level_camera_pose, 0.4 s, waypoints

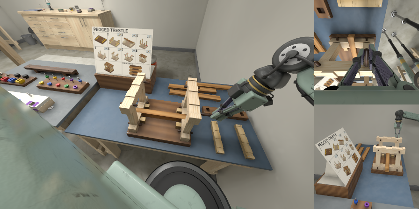R 240 338 245, -30 95 5, -17 0 -98, 11. Base. Head 31 49. Camera 575, 0 75 66, 100 0 0
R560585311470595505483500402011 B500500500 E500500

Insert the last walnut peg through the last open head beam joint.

R558585312470595505483500401000 E495500
